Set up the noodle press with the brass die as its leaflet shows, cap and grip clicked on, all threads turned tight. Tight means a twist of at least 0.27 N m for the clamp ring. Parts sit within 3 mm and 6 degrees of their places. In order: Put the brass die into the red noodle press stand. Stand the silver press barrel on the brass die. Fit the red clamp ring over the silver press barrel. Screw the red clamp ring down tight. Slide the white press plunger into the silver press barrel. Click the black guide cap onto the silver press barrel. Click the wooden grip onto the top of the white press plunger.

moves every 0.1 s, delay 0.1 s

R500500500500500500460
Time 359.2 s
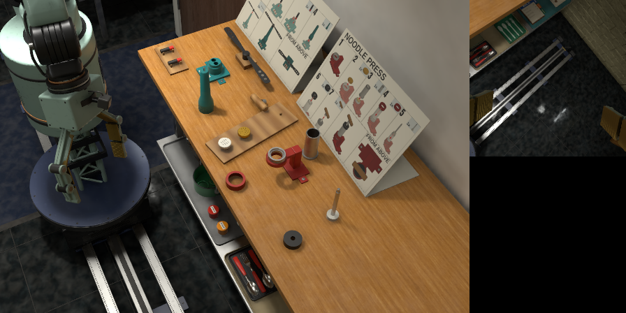C551 R419776460514593467459475412176e378612565

R508506505501494502460
R520515512502486506460
R531523518502477510460
R536527521502470513460
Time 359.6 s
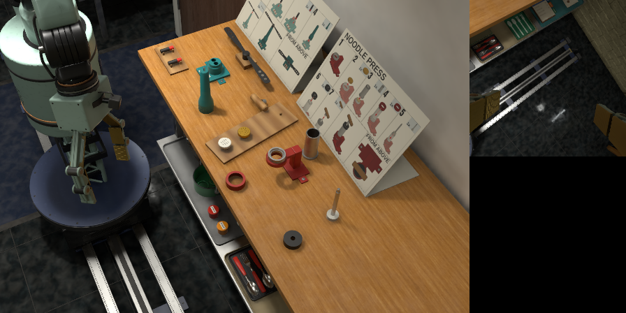C551 R424781464513595471474475407152e381613563

R537527523502466514460
R537527523502464514460
R534523524502464514460
R532519524501464514463
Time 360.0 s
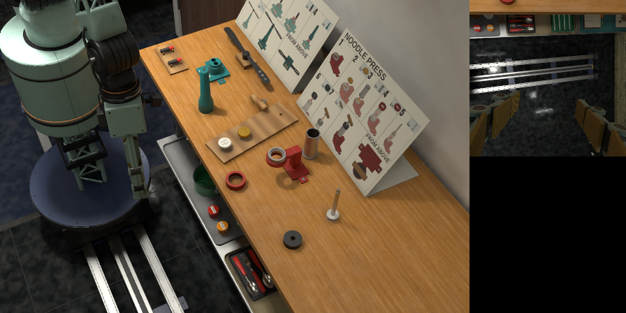C551 R440792474504597477530477407094e395618558

R530516526501463513500
R528512526501464513500
R526510527501464514500
R526508527501464514500
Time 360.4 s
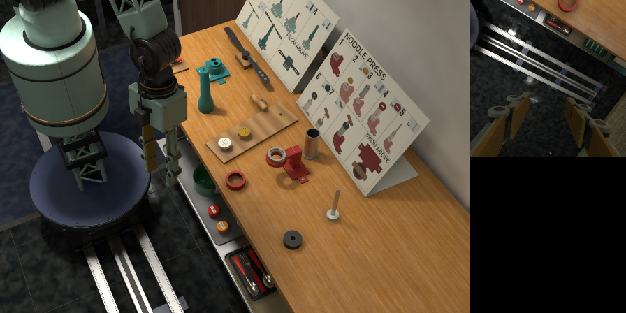C551 R454799487494597477583492444065e412623560

R524505527501464514500
R523503528500464514500
R522502529500464515500
R521501528500464515500
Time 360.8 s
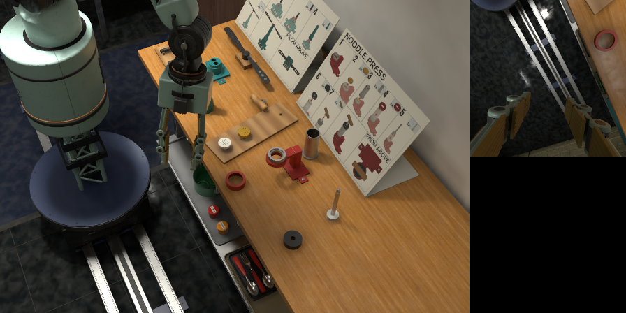C551 R463801497487595472599511490065e421625566

R521501528500465515500
R520500528500465516500
R520500528499465516500
R520500527499465517500
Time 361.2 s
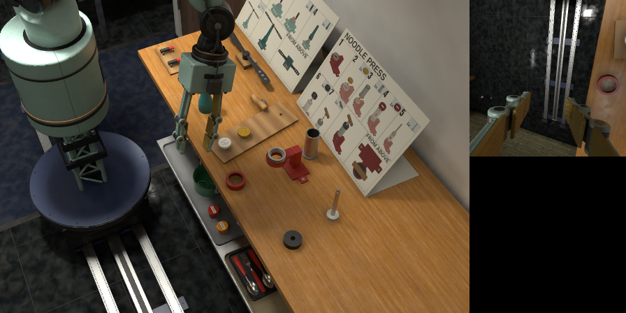C551 R472801509482591462584534542065e431626576

R521500528499465517500
R521500528498466518500
R520502528498466518500
R520504529498466519500
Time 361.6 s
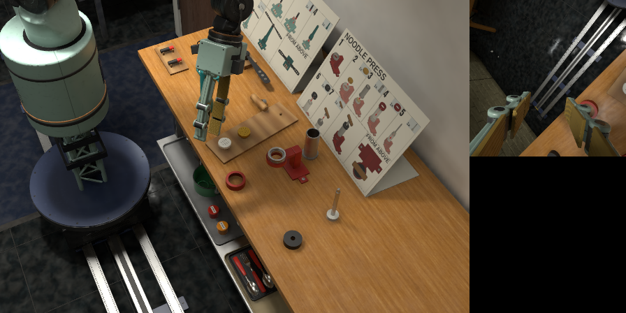C551 R481800522482584450540553575065e440627587

R518505529497467519500
R518507530497467519500
R516510531497467520500
R516513531497467521500
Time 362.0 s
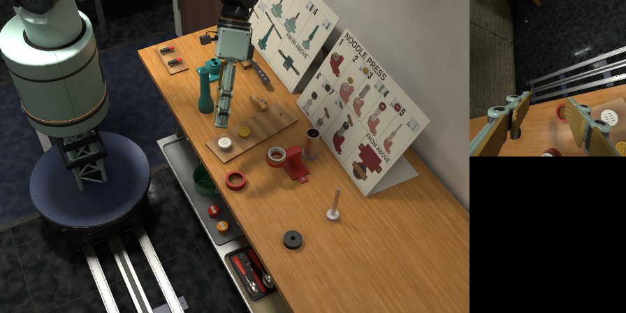C551 R489803535487577438481560578065e450631599

R514515532496468522500
R513518532496468522500
R511521533496469522500
R509523534495469523500
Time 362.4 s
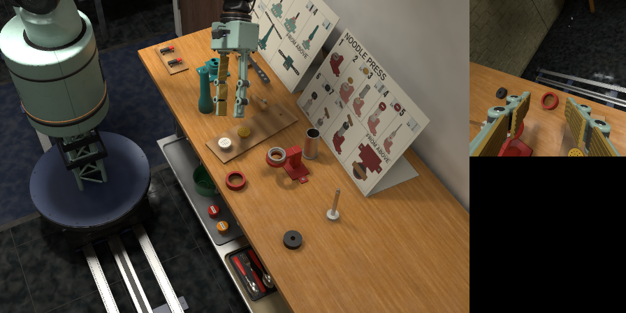C551 R495810549495569428429548551065e461638612

R510526536495469523500
R510528537495469523500
R509531536495471522500
R509532533496475519500
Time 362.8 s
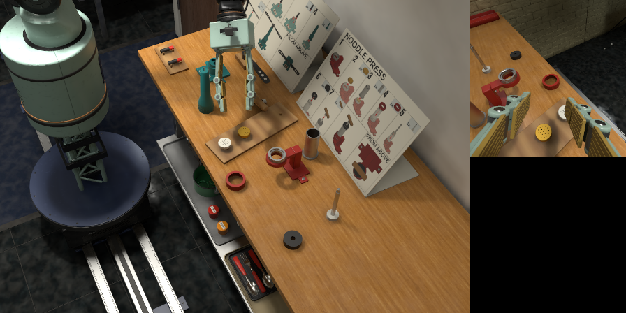C551 R499822565507563422402520507065e475650628

R507529520498483514500
R504523503499491508500
R502516495
R501507496501500501500
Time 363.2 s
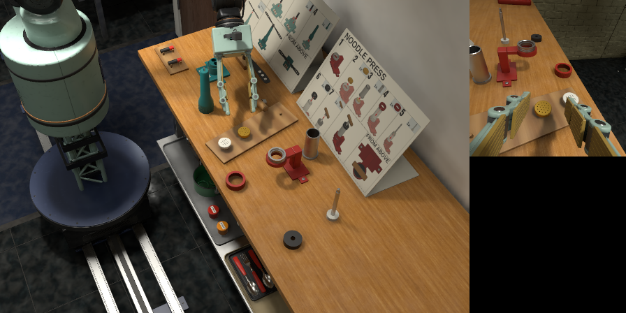C551 R502833571513561421401501485065e485663637

hold
hold
R500501499
R503507495501500500500
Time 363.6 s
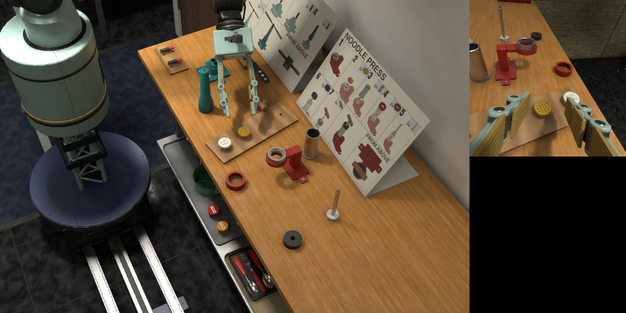C551 R502834570512561422401501485064e486664636

R507514489
R507518486
R505518487501499500500
R502514490
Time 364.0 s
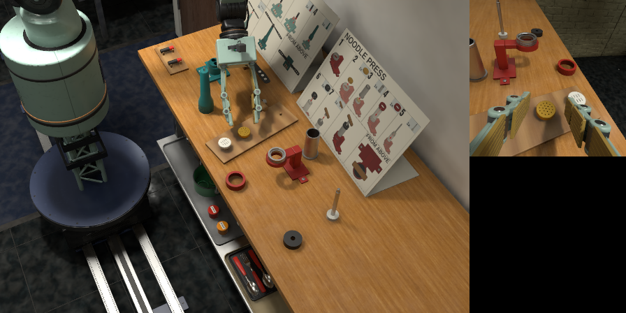C551 R504840566511562422401500486065e490669632

R501510492
R501506496
hold
hold
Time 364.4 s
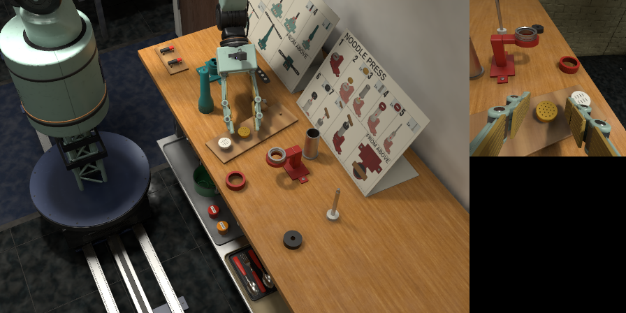C551 R505844563512562423401500485065e493673628

R500499501500500500462
hold
R500500500
hold
hold
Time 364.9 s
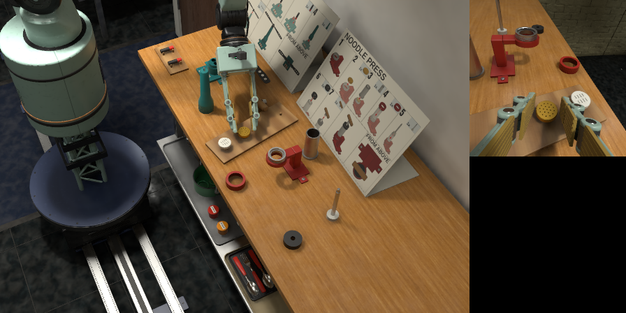C551 R505844563512562423401500485040e493673628

hold
hold
hold
R503489496500499500500
R506477490500498500500
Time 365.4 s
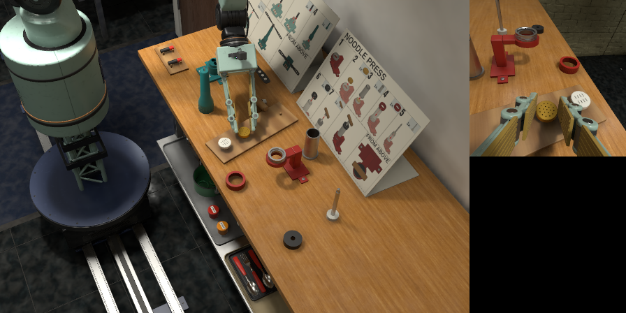C551 R505844563512562423401500485039e493673628

R512469478500496500500
R520468468500494500500
R523468463500492500500
R523468463499490499500
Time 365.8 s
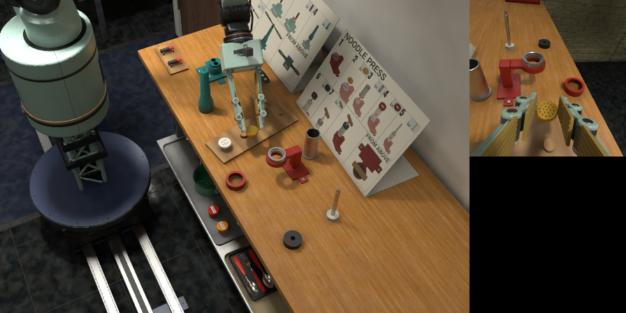C551 R511831552516563424402499478039e485662620

R523469462499488498500
R524473461499488498500
R523482461499490499500
R521492465499493499500
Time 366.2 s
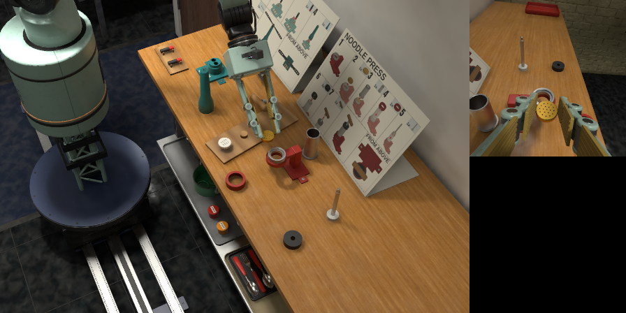C551 R522818535528563427407500464039e474651604

R515503476499496499500
R507511489499497499500
R503510498
hold
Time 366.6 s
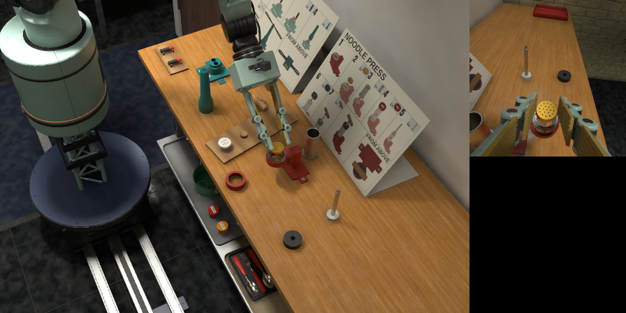C551 R527820527532562429409500458039e472652595

R500500501
hold
hold
hold
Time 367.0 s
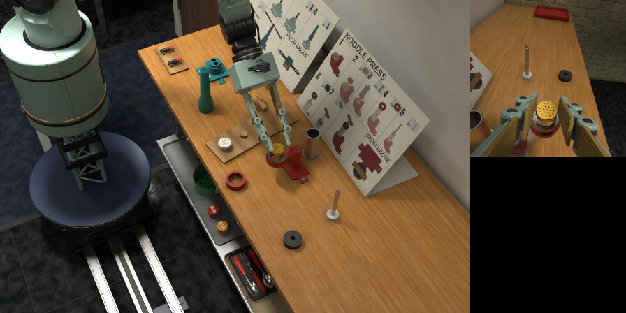C551 R527821527533562429409500458039e473653594

R500505500
R499509500
R500510500
R499508500
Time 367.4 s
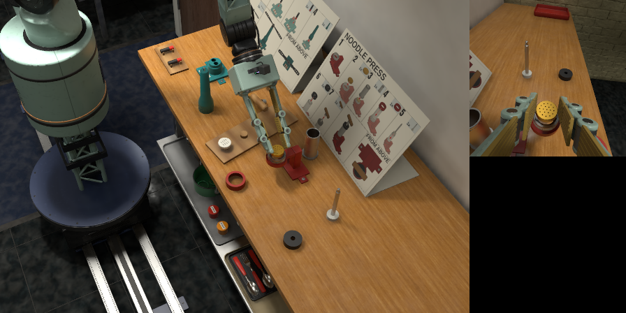C551 R527823527533562429409500458039e475655594

R500507500
R500506500
hold
hold
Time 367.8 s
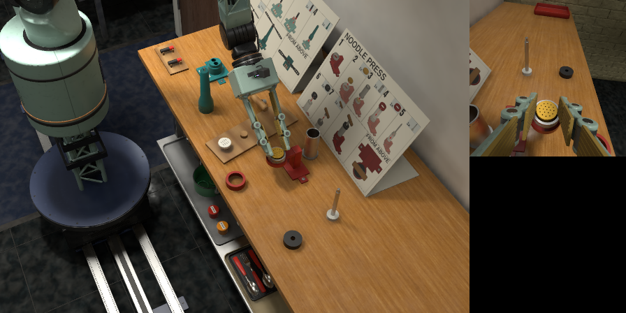C551 R527826527533562428409500458039e477658593

R500502500500500500513
hold
hold
hold
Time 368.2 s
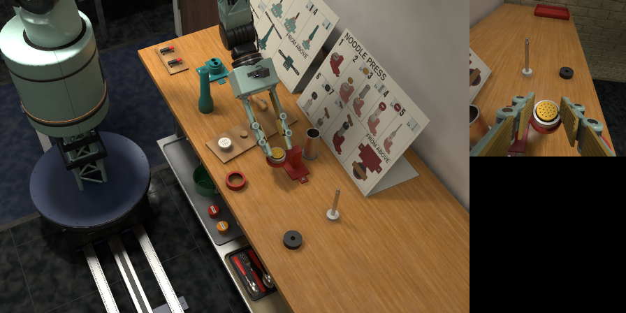C551 R527826527533561428409500458052e477658593

R499501500
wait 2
R498489513500500500516
R498480527
R509486539499498500500
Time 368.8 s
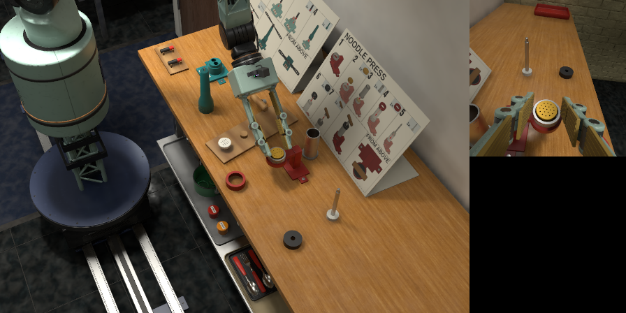C551 R527824528533561428409500458052e477657595

R522505543499496500500
R530516545498495499500
R529518545497494499500
R528521541498494499500
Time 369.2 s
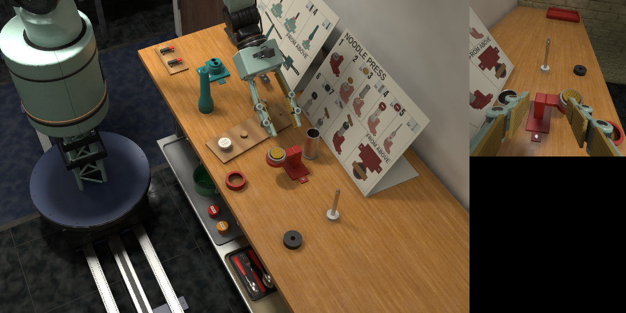C551 R534823546538560429412500453068e480657609

R526522533499494499500
R521518514
R516513496500497499500
R508507491
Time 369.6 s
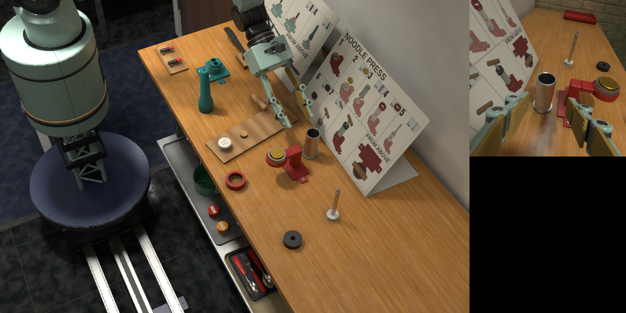C551 R545832560542557430415499448068e489668620

R503502496
hold
hold
R506504490
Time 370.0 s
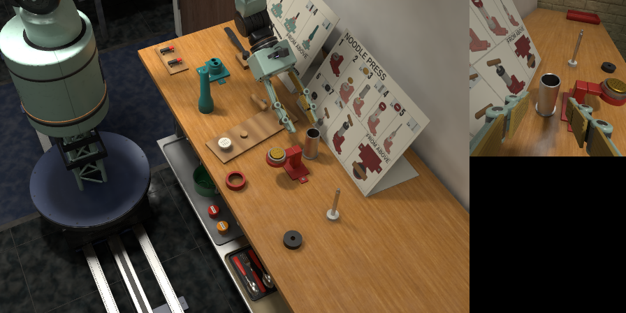C551 R547834558544557431416500446068e490669618

R511509481
R514513477
R513511479
R511509483
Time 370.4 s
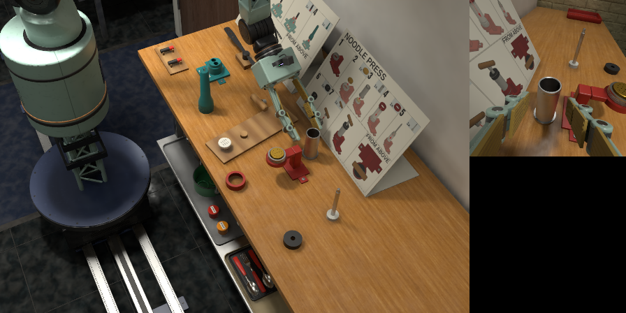C551 R551837551544557431415500447068e492673612

R508506487
R503503493
hold
R500500501
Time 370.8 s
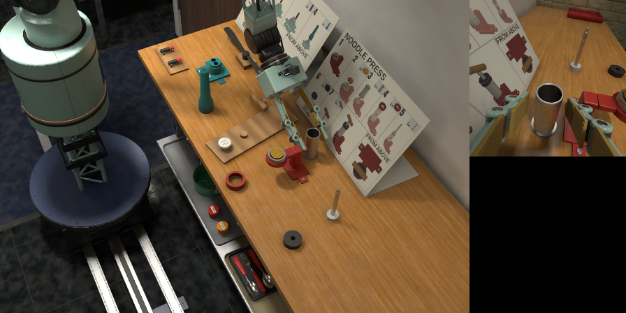C551 R555840545544557431415500447068e493676608

R500500501500500500460
hold
hold
hold
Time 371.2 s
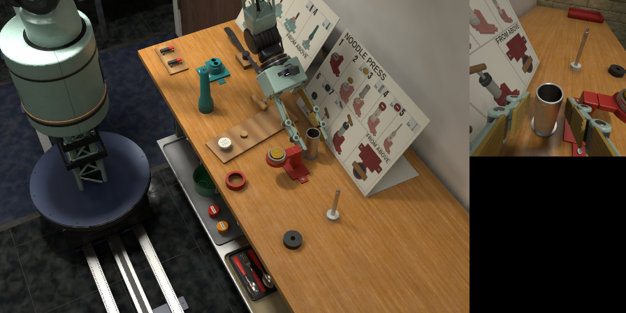C551 R555840546544557431416500446059e493676608

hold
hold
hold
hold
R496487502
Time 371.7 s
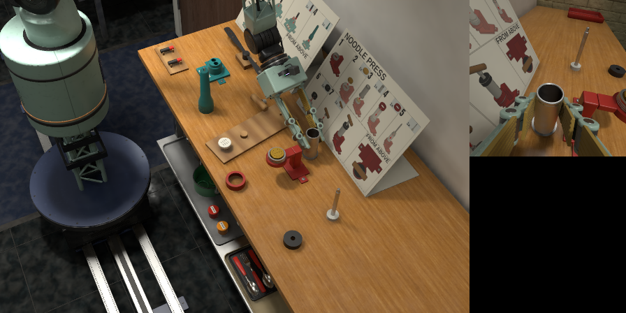C551 R555840546544557431416500446041e493676608

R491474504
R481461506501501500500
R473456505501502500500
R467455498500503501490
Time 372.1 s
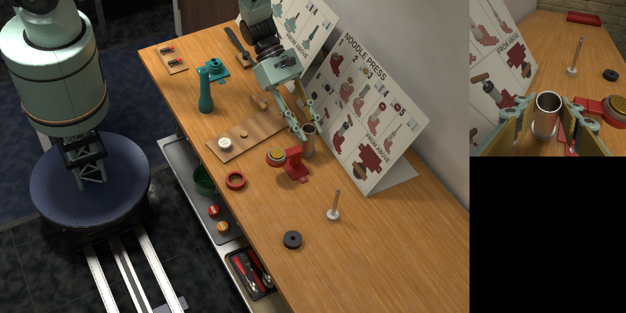C551 R551831547544557431416501446043e487667609

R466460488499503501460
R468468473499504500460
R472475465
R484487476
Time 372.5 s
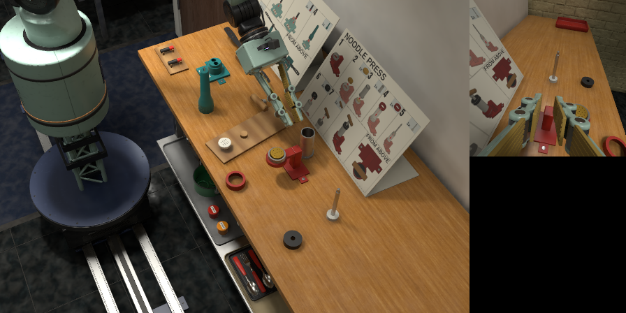C551 R537813543542558430414501449015e473650606

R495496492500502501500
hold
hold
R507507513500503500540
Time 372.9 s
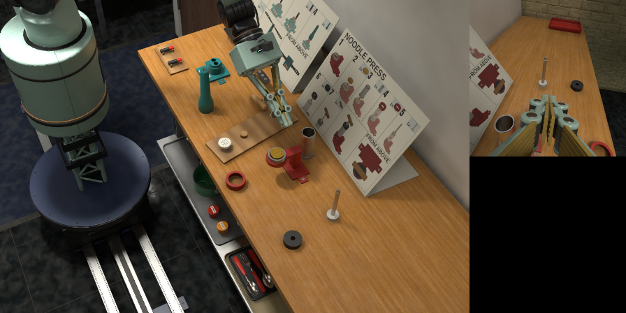C551 R533810537541558430413500450000e469646602

R515515526500506500540
R521520535499511500540
R522523538499514500540
R523526540499515501540
